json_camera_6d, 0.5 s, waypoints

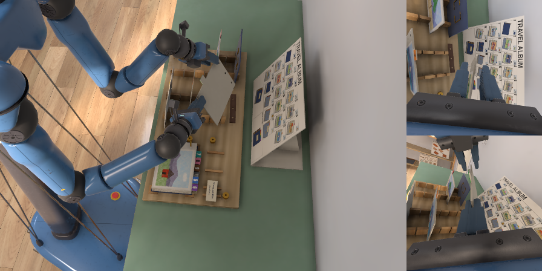R -8 -113 1423, 43 -65 63, 80 -6 -60, 2. L 28 -256 1488, 60 11 79, 80 -6 -60, 24. Base. Camera 1399, 0 -57 -82
{"right": {"position": [-0.008, -0.113, 1.423], "rotation": [-0.428, -0.760, -0.489, 0.797, -0.062, -0.601], "gripper": 0.002}, "left": {"position": [0.028, -0.256, 1.488], "rotation": [0.019, -0.992, 0.127, 0.797, -0.062, -0.601], "gripper": 0.024}, "base": [0.000, 0.000, 0.000]}

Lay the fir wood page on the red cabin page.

{"right": {"position": [-0.045, -0.024, 1.359], "rotation": [-0.298, -0.768, -0.567, 0.869, 0.027, -0.494], "gripper": 0.000}, "left": {"position": [0.037, -0.312, 1.539], "rotation": [0.021, -0.993, 0.120, 0.798, -0.056, -0.600], "gripper": 0.024}, "base": [0.000, 0.000, 0.000]}
